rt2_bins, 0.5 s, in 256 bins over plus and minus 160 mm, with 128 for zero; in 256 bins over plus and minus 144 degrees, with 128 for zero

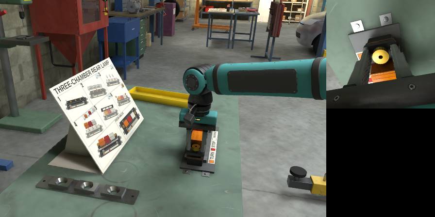R 341 -389 74, 0 0 -100, 92 -39 0, 34. Camera 604 386 546, -18 -90 -39, -98 18 3

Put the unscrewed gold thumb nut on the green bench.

0 128 128 128 128 128 128 209
